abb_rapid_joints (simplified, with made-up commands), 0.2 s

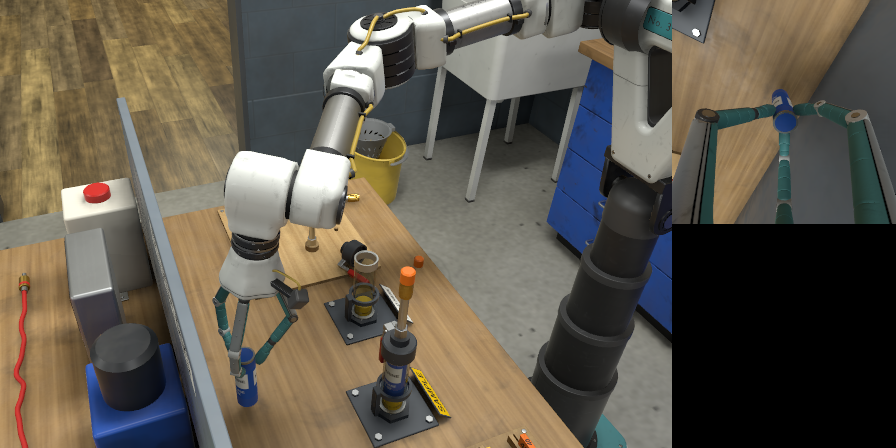R joints 80 9 -92 65 76 -79 61, 716 9 109, 13 0 -99, 99 -6 13, 26, tips 0 -19 199, 17 10 198, -17 11 199. Torso joints 472. Base. Camera 842 607 804, -32 -73 -60, -92 38 2
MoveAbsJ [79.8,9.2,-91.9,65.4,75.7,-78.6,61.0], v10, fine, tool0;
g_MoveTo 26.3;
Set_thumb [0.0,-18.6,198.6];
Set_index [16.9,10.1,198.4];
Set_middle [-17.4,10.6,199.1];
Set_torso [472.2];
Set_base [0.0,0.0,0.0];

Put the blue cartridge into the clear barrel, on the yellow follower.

MoveAbsJ [82.2,17.9,-90.7,82.6,76.3,-83.6,73.8], v400, fine, tool0;
g_MoveTo 11.2;
Set_thumb [0.0,-3.6,193.6];
Set_index [-1.1,0.1,191.4];
Set_middle [2.6,-2.4,191.1];
